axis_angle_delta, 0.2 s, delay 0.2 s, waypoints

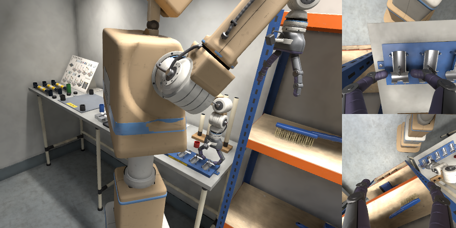R 364 -190 532, 0 0 -100, 0 100 0, 126, tips 0 -74 146, 0 74 147. L 381 88 45, 0 0 -100, -55 83 0, 45, tips 0 31 130, 0 -30 130. Base. Camera -172 -676 670, 35 85 -39, 94 -34 10

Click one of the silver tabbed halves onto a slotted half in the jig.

right position: 0.0 0.0 0.0; rotation: -0.38 -0.92 -0.13 0.1
left position: 0.0 0.1 4.1; rotation: -0.82 0.54 -0.17 0.4; gripper: 4.5; thumb: 0.0 0.0 0.1; index: 0.0 0.0 0.0
